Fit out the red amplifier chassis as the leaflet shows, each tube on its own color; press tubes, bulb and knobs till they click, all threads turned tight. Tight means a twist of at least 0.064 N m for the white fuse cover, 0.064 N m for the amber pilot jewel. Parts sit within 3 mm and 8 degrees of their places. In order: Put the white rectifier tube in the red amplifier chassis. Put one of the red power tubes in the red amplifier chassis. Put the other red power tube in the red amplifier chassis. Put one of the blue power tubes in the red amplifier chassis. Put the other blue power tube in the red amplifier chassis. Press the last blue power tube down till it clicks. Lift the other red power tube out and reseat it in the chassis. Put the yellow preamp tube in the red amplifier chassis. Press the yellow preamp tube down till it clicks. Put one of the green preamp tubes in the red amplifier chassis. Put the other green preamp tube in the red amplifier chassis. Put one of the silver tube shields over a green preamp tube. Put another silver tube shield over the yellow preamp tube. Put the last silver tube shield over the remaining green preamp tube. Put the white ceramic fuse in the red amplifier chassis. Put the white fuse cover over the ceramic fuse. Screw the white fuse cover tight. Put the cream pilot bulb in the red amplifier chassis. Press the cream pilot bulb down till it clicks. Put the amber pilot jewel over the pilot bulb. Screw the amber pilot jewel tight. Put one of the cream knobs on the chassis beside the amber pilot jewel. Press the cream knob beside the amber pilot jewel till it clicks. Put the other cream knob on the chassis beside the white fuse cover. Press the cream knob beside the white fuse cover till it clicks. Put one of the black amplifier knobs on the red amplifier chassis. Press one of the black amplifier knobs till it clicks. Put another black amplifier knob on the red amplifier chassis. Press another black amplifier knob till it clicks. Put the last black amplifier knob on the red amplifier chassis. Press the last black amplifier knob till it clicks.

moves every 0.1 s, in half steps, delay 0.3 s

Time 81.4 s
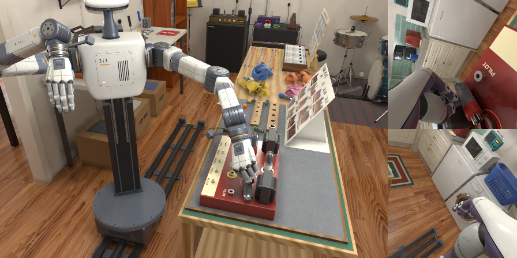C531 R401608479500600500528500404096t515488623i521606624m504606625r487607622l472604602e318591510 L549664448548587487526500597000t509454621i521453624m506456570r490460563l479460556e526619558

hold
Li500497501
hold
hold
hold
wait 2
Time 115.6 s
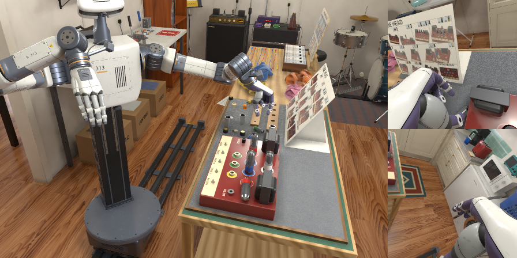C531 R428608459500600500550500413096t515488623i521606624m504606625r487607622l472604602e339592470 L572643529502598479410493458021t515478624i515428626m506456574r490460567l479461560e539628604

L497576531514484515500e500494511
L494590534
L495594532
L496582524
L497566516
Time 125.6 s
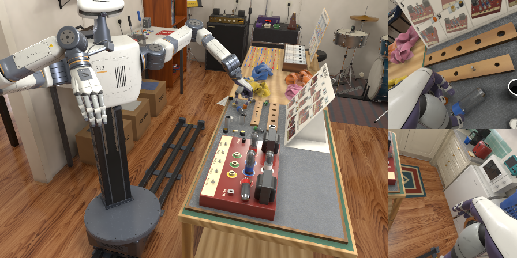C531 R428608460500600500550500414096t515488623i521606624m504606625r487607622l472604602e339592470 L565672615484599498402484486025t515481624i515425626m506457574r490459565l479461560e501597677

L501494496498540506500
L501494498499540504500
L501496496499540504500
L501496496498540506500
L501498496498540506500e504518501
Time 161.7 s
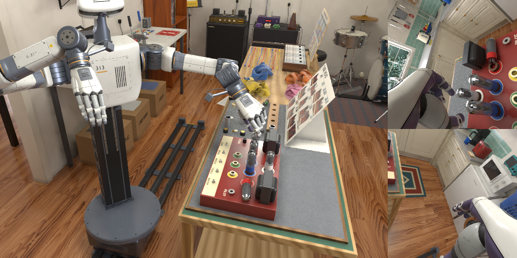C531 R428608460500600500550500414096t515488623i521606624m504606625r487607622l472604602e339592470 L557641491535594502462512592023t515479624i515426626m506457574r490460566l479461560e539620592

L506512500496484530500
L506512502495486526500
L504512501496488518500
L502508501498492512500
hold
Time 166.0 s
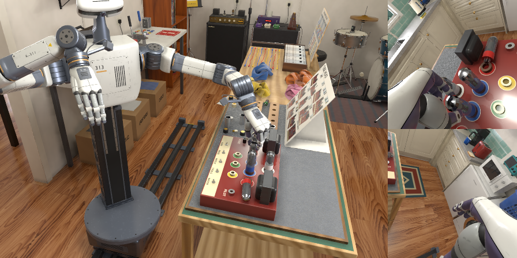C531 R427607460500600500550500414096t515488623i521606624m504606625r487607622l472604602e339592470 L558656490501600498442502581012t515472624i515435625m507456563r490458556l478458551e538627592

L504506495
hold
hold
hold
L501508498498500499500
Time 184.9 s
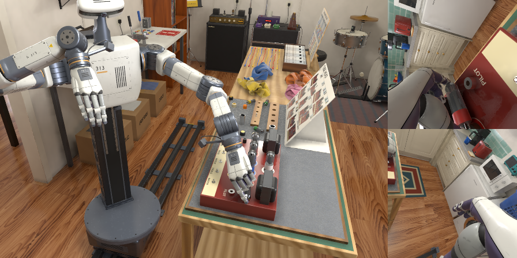C531 R428608460500600500550500414096t515488623i521606624m504606625r487607622l472604602e339592470 L546670447551586500515491598071t515512623i515397625m506456574r490460566l478461559e519627552

Lt500493502i500504501m500500499r500500499
Lt500487503i500509502m500500497r500500497l501499498
Lt500483503i500512503
Lm500500497r500500497l501500497
Lm500500497r500500497l500500498
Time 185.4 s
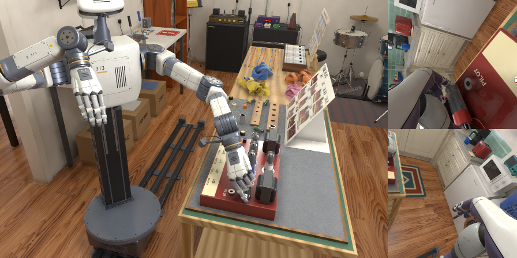C531 R428608460500600500550500414096t515488623i521606624m504606625r487607622l472604602e339592470 L546670447551586500515491598066t515509624i515400625m506456573r490460566l479461559e519627552

L500502500m500500497r500500497l500500498
Li501512503m500500497r500500497l500500498
hold
L500498500m500500497r500499497l500499498
L500476500
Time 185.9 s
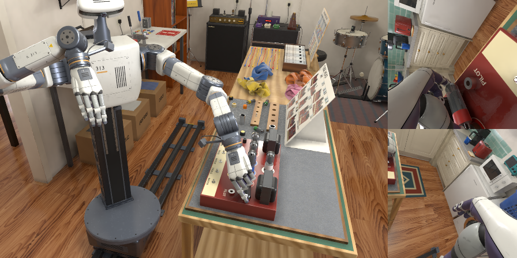C531 R428608460500600500550500414096t515488623i521606624m504606625r487607622l472604602e339592470 L546670447551586500515491598064t515507624i515400625m506456568r490460561l479460555e519627552

L500450500m500500497r500499498l500499498
L500416500
L501400504500498500500i500506501m500499498r500499499l500499498e507446498
L502396524500486500500t500496500i500502500l500499499
L504410548500474500500t500507498i499489497m500501511r500501509l501502508
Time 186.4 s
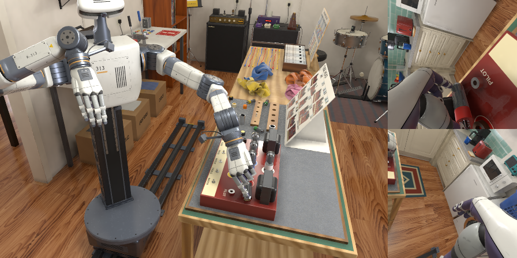C531 R428608459500600500550500414096t515488623i521606624m504606625r487607622l472604602e339592470 L546661447551586500515491598046t515495626i516412628m506456564r490459557l478459552e519624552

L507438558498472499500
L506472538t500505498
Lt500499499l500500502
Lt500496500
L499500497500500500500t500494500i500496498
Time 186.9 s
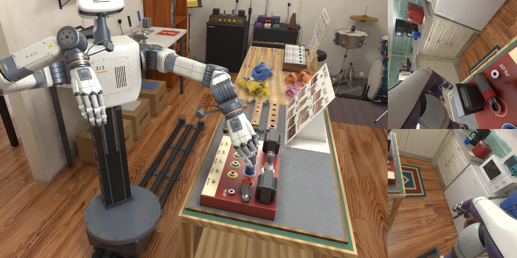C531 R428608460500600500550500414096t515488623i521606624m504606625r487607622l472604602e339592470 L547642456551586506500493600051t515498625i515408627m506457573r490460565l479461559e524615556

Lt500495500i500491498
Lt500495500
Lt500496500
Lt500496500
Lt500496500
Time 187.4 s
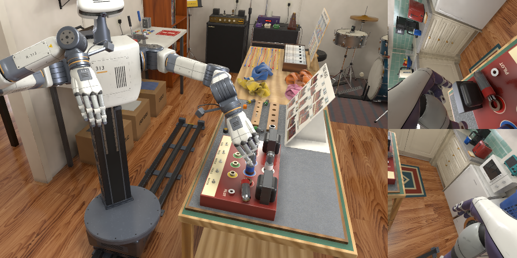C531 R428608459500600500550500413096t515488623i521606624m504606625r487607622l472604602e339592470 L547642457551586506500493600048t515492624i515403626m506457574r490460566l479461560e525615558

Lt500496500
hold
Lt500498500
Lt500501500i500501500
Lt500497500i500506502m500500499r500500499l500500499
Lt500498500i500503500m500499500r499500500l501500500
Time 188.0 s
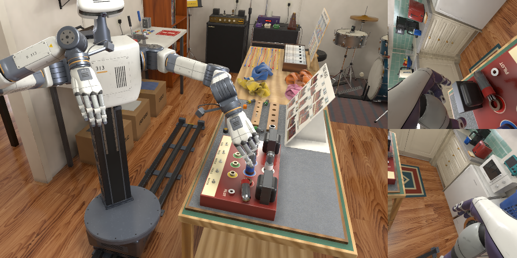C531 R428608460500600500550500414096t515488623i521606624m504606625r487607622l472604602e339592470 L547642457551586506500493600043t515486624i515399625m506457574r490460566l479461560e525615558

Ll500500501
Lt500499500i500500499m500500501r500500501l500500501
Lt500499500i500503499
Lt500498500i500504500
Li500504500
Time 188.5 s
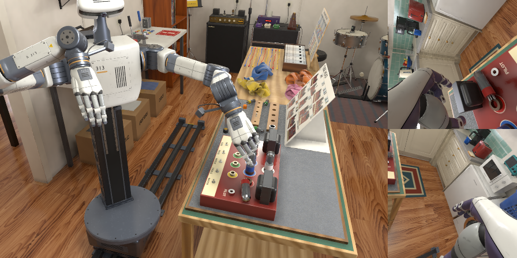C531 R428608460500600500550500414096t515488623i521606624m504606625r487607622l472604602e339592470 L547642457551586506500493600039t515484624i515404626m506456574r490460566l479461560e525615558

Li500505500
Lt500503500
Lt500504500i500505500
Li500505500
Li500505500
Lt500501500i500505500
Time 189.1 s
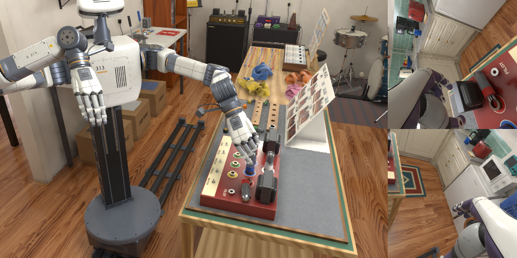C531 R428608460500600500550500414096t515488623i521606624m504606625r487607622l472604602e339592470 L547642457551586506500493600035t515485624i515412625m506456575r490460566l479461560e525615558

Lt500501500i500505500
Li500505500
Li500505500
Li500505500
Li500505500
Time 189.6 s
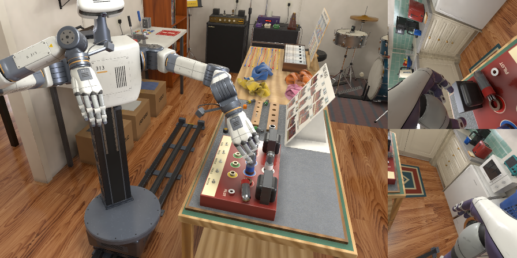C531 R428608460500600500550500414096t515488623i521606624m504606625r487607622l472604602e339592470 L547642457551586506500493600033t515487624i515421625m506456575r490460566l479461560e525615558

Li500505500
Li500505500
Li500505500
Li500505500
Li500505500
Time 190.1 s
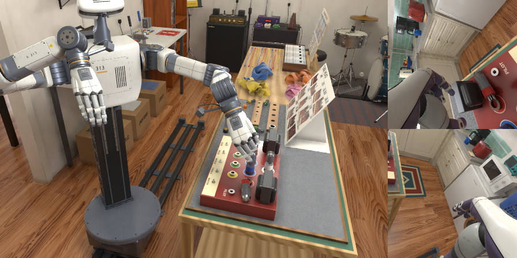C531 R428608460500600500550500414096t515488623i521606624m504606625r487607622l472604602e339592470 L547642457551586506500493600030t515487624i515428625m506457575r490460566l479461560e525615558

Li500505500
Li500505500
Li500506500
Li500506500
Li501506500
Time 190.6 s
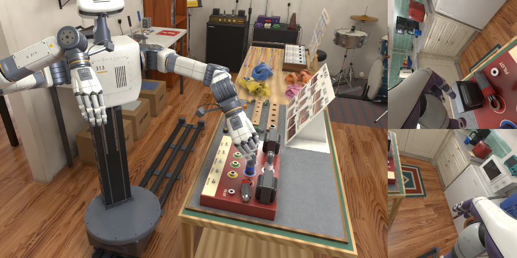C531 R428608460500600500550500414096t515488623i521606624m504606625r487607622l472604602e339592470 L547642457551586506500493600026t515487624i515435626m506457575r490460566l479461560e525615558

Li501506500
Li501506500
Li501506499
Lt500492499i500505498m500500499r500500499l500500499
Lt500494500i500501500m500500499
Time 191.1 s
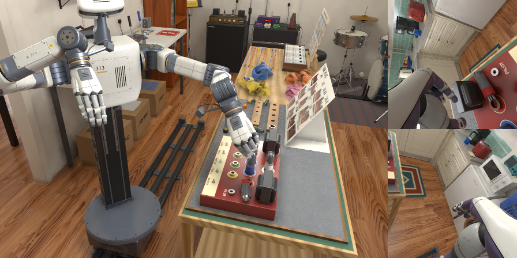C531 R428608460500600500550500414096t515488623i521606624m504606625r487607622l472604602e339592470 L547642457551586506500493600022t515487624i516444626m506457575r490460566l479461560e525615558

Lt500492500i500500501m501500500
Lt500494500m500500501
Lt500493500r500500501
Lt500494500
Lt500494500
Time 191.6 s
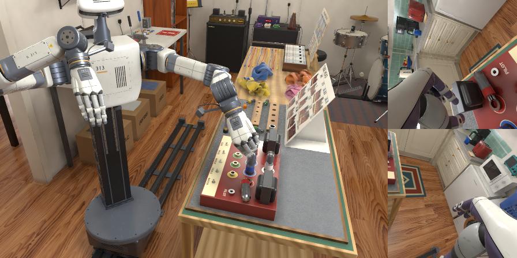C531 R428608460500600500550500414096t515488623i521606624m504606625r487607622l472604602e339592470 L547642457551586506500493600010t515478624i517450625m507457574r490460566l478461559e525615558

Lt500494500
L500498500497496501500t500503500i498482500
L500494500493490502500t499506500i497476501
L498492499487482502500i498483499
L496490499482476504500t500503500
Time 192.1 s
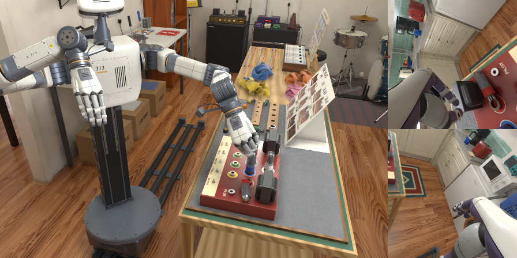C531 R428608460500600500550500414096t515488623i521606624m504606625r487607622l472604602e339592470 L547642457550586506499493600002t515470624i517450625m506456575r490460566l478461559e525615558

L497494497477472505500i500499500
L497498497477472505500
L497504497477470505500
L497504497477470505500
L497506497477470505500
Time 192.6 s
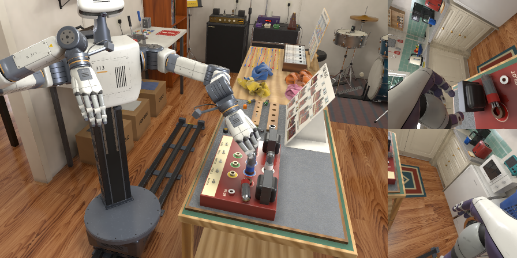C531 R428608460500600500550500414096t515488623i521606624m504606625r487607622l472604602e339592470 L546640456547588503481507598018t515476624i515430625m506456575r490460566l478461559e526616559

L497508497477470505500
L494510498477470505500
L494512498478470503500
L496514499478470503500
L497514497475470504500e493512491
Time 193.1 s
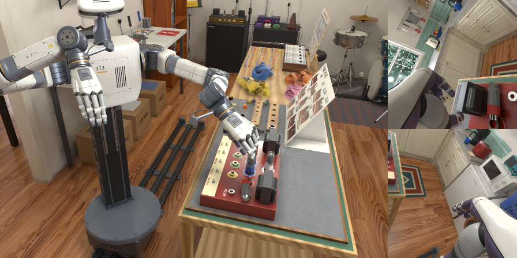C531 R428608460500600500550500414096t515488623i521606624m504606625r487607622l472604602e339592470 L545642455543590497456524586019t515477624i515429626m506456575r490460566l478461559e525621559

L497516497475470504500e491516490
L495516496477470505500e486520486
L494520498477470505500e486520486
L496522499477470505500e484522486
L496522499477470505500e482524485
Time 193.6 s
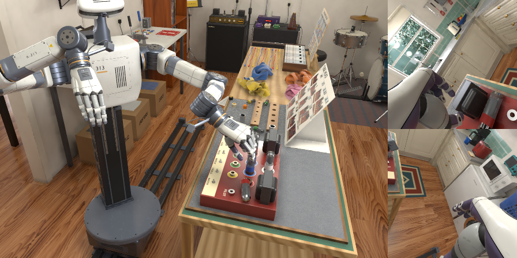C531 R428608460500600500550500414096t515488623i521606624m504606625r487607622l472604602e339592470 L544645455542590489435538565019t515477624i515429626m506456575r490460566l478461559e524625558

L496524499477470505500e480522480
L495528496477470505500
L495530496477470505500
L494534498480470503500
L496536499482474502500
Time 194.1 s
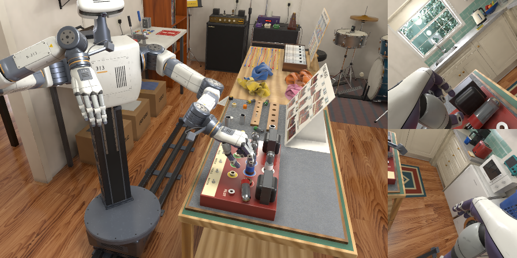C531 R428608460500600500550500414096t515488623i521606624m504606625r487607622l472604602e339592470 L543651454542589481419546537019t515477624i515430626m506456575r490460566l478461559e519631554

L496542499487482502500
L500542500
L500534500497498501500
hold
L500504500
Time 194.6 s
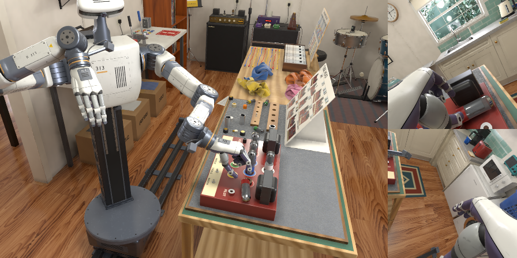C531 R428608459500600500550500414096t515488623i521606624m504606625r487607622l472604602e339592470 L542660453544587477413547512019t515477624i515430626m506456575r490460566l478461559e513637550

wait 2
L501502498
L503506497503500499500
L506508496504498499500
L506510494504498499500
L505510493
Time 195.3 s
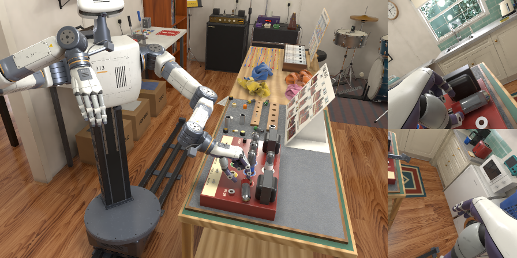C531 R428608460500600500550500414096t515488623i521606624m504606625r487607622l472604602e339592470 L542663453543587476412547512019t515477624i515430626m506456575r490460566l478461559e512639550

L504510495503498499500
L506508496
L505508498
L505508498
L504510499
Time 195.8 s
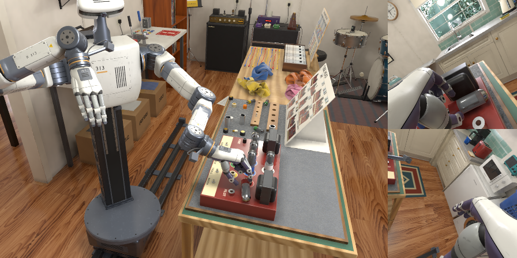C531 R428608460500600500550500413096t515488623i521606624m504606625r487607622l472604602e339592470 L544666452544587479412547512019t515477624i515430626m506456575r490460566l478461559e510639548

L505508498
L503508497
L503508497
L503510499
L504510499
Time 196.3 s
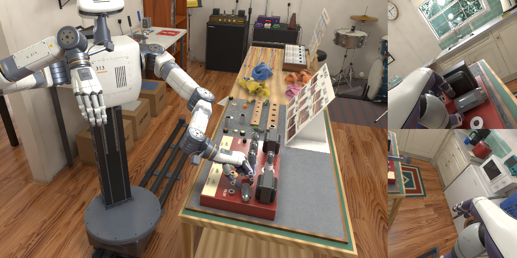C531 R428608460500600500550500414096t515488623i521606624m504606625r487607622l472604602e339592470 L545668451544587480413547511019t515477624i515430626m506456575r490460566l478461559e509640547

L504508499
hold
L501502498
hold
hold
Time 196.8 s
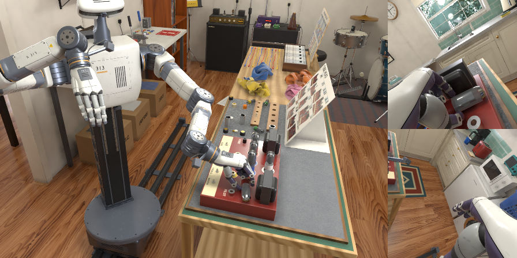C531 R428608460500600500550500414096t515488623i521606624m504606625r487607622l472604602e339592470 L546670451544587480413547511019t515477624i515430626m506456575r490460566l478461559e509640547

Lt500499500i500502500
Lt500495500i500506500
hold
Lt500499500
Lt501496499i501507498m500500499r500500499
Lt501490498i501512497m500500497r500500497l501499498
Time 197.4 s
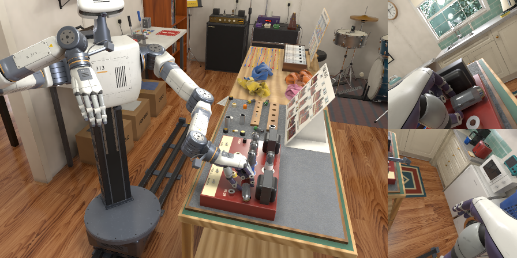C531 R428608460500600500550500414096t515488623i521606624m504606625r487607622l472604602e339592470 L546670450544587480412547512015t515474624i515432626m506456575r490460566l478461559e509640547

Lt501485496i502515495
Lm500500497r500500497l501500497
Lt501484496m500500497r500500497l500500498
Li502514496m500500497r500500497l500500498
Lm500500497r500500497l500500498
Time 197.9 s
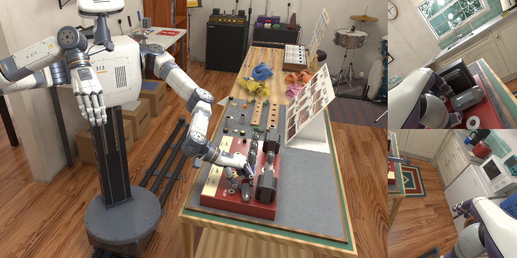C531 R428608460500600500550500414096t515488623i521606624m504606625r487607622l472604602e339592470 L546670450544587480413547511014t515474624i515434625m506456572r490460563l479460557e509640547

hold
L500494500m500500497r500499497l500499498
L500472500
L502444501m500500497r500499498l500499498e513470498
L500416500
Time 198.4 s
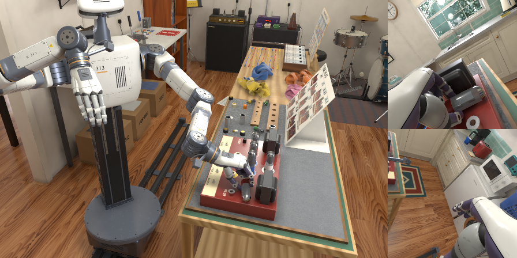C531 R428608460500600500550500414096t515488623i521606624m504606625r487607622l472604602e339592470 L546670450544587480413547512014t515474624i515434625m506456568r490460560l479460554e509640547

L502398507502502501500m500499498r499499498
L503400529502508505500
L507412558504512508500
L510434586503516510500e573488581
L512452602502518511500e575494599
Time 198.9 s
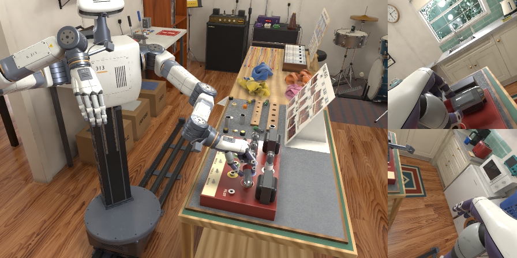C531 R428608459500600500550500414096t515488623i521606624m504606625r487607622l472604602e339592470 L546650452543588480412546514014t515474624i515434625m507455564r490458556l478459552e514632548

L514468611502518511500e569500610
L512478615505516510500e560500613
L512484615505516510500
L512488615505516510500
L512492617503516510500
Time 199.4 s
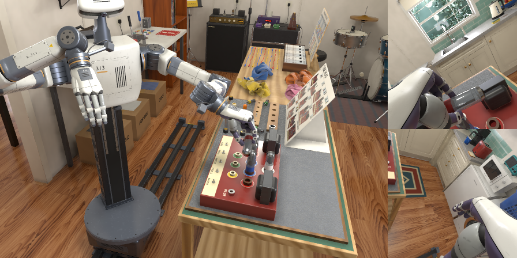C531 R428608460500600500550500414096t515488623i521606624m504606625r487607622l472604602e339592470 L548639474533591476412539526014t515474624i515434625m507455563r490458556l478459551e528630567

L512496617503516510500
L512498615505516510500e517480636
L513500617505514510500e508466643
L512502617505514510500
L512504615503514510500
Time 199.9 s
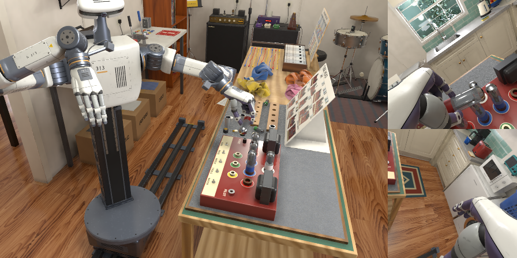C531 R428608460500600500550500414096t515488623i521606624m504606625r487607622l472604602e339592470 L551636503523594475414532539014t515474624i515434625m507455563r490458556l478459551e538630597

L512506615503516510500
L512510615503516510500
L510512614503514510500
L511514612503514510500e417394625
L511518612503514510500e408406609
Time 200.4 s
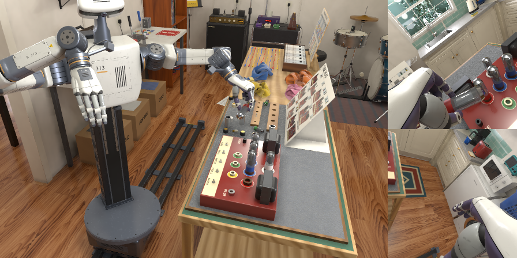C531 R428608460500600500550500414096t515488623i521606624m504606625r487607622l472604602e339592470 L554637532513596476417524551014t515474624i515434625m507455563r490458556l478459551e536618634

L513520613503514510500
L513524613503514510500
L514528611501514509500
L514532611501516509500e423472549
L512536608503516510500e438502544
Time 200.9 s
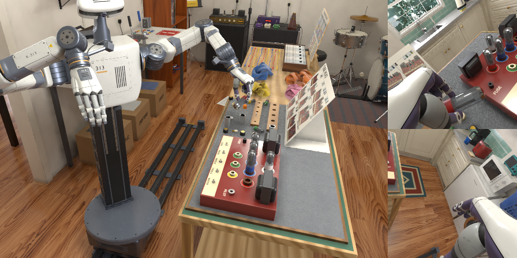C531 R428608460500600500550500414096t515488623i521606624m504606625r487607622l472604602e339592470 L556642561502597478423516562014t515474624i515434625m507455563r490458556l478459551e515594665

L511542606503516510500e449528541
L512548604503516510500e457542538
L511556601503516510500e465550532
L509564594504516508500e474552525
L508574586504514508500
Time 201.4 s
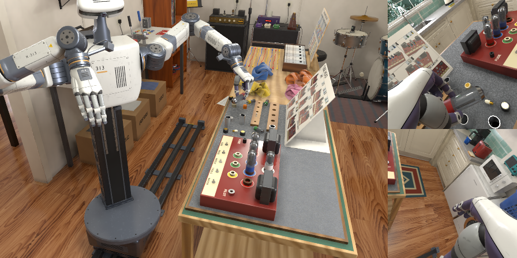C531 R428608459500600500550500414096t515488623i521606624m504606625r487607622l472604602e339592470 L559651588492598479430509571014t515474624i515434625m507455563r490458556l478459551e497589677

L507580575506514508500
L507582558504512508500
L505578540502510505500
L505566523503508503500
L502550511
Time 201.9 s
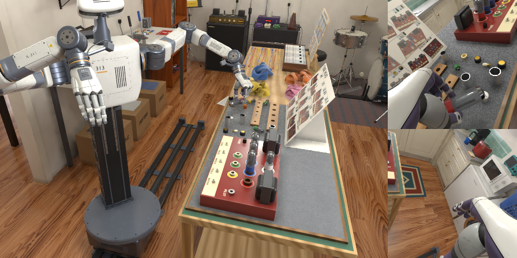C531 R428608460500600500550500414096t515488623i521606624m504606625r487607622l472604602e339592470 L561669610482597483439503580014t515474624i515434625m507455563r490458556l478459551e491601683

L501528504
hold
hold
hold
hold
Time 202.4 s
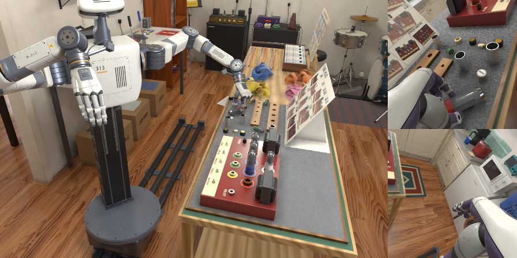C531 R428608460500600500550500414096t515488623i521606624m504606625r487607622l472604602e339592470 L561682615480597486443500582014t515474624i515434625m507455563r490458556l478459551e494608683

L500500500
L500504500
L500508500
L500510500
L500510500
L500510500
L500500500
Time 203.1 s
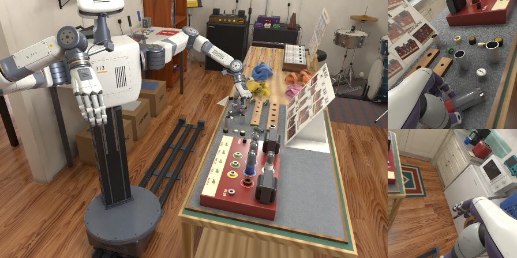C531 R428608460500600500550500414096t515488623i521606624m504606625r487607622l472604602e339592470 L561683615480597486443500582014t515474624i515434625m507455563r490458556l478459551e494608683

hold
hold
hold
hold
hold
